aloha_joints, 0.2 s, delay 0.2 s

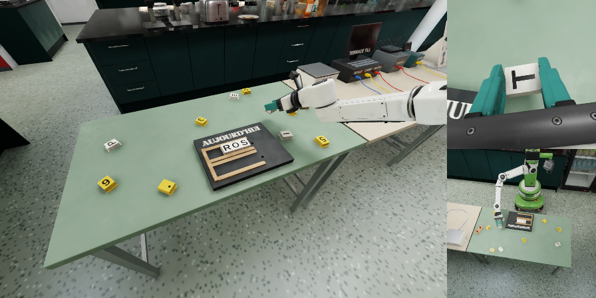R joints 69 91 -129 71 5 10 -88, 975 -347 86, 79 13 -60, 17 -99 1, 43. Torso joints 374. Base. Head -29 47. Camera 512 156 495, 60 -33 -73, -48 -87 0
[1.199, 1.583, -2.248, 1.239, 0.093, 0.177, -1.533, 0.45, 0.374, 0.000, 0.000, 0.000, -0.506, 0.821]

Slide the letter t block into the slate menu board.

[1.187, 1.744, -2.280, 1.690, 0.223, -0.527, -1.233, 0.36, 0.374, 0.000, 0.000, 0.000, -0.506, 0.821]
